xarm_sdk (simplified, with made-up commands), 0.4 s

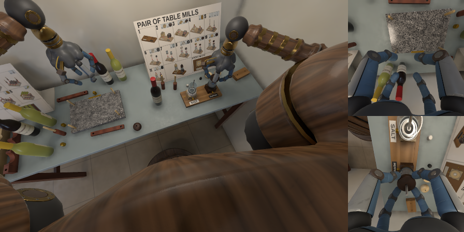R 483 -421 1005, 0 0 -100, 74 -67 0, 50, tips 0 -33 179, 35 0 179, 0 36 179, -34 1 179. L 651 251 1099, 0 0 -100, -66 75 0, 68, tips 0 44 179, 44 0 179, 0 -44 179, -44 0 179. Base. Camera 90 -21 1622, 36 -13 -92, -34 -94 0
right.set_servo_cartesian([482.6, -421.1, 1005.3, 179.9, 0.2, 47.6])
right.set_gripper_position(218)
right.move_thumb(0.0, -33.4, 179.3)
right.move_index(35.4, -0.3, 178.6)
right.move_middle(0.4, 36.4, 178.8)
right.move_ring(-34.4, 0.5, 179.2)
left.set_servo_cartesian([651.1, 251.4, 1099.5, -180.0, 0.0, -138.9])
left.set_gripper_position(297)
left.move_thumb(0.0, 44.0, 178.8)
left.move_index(44.2, 0.0, 178.8)
left.move_middle(0.0, -43.8, 178.6)
left.move_ring(-44.4, -0.2, 179.2)
base.move(0.0, 0.0, 0.0)

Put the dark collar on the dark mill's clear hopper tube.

right.set_servo_cartesian([483.3, -421.6, 1045.5, 180.0, 0.2, 47.6])
right.set_gripper_position(286)
right.move_thumb(0.0, -42.4, 178.9)
right.move_index(43.2, -0.3, 178.6)
right.move_middle(0.4, 43.5, 178.7)
right.move_ring(-42.2, 0.5, 179.0)
left.set_servo_cartesian([651.4, 251.2, 1099.3, -180.0, 0.0, -138.9])
left.move_thumb(0.0, 44.1, 178.7)
left.move_index(44.4, 0.0, 178.7)
left.move_middle(0.0, -43.5, 178.5)
left.move_ring(-44.7, -0.2, 179.1)
base.move(0.0, 0.1, 0.0)
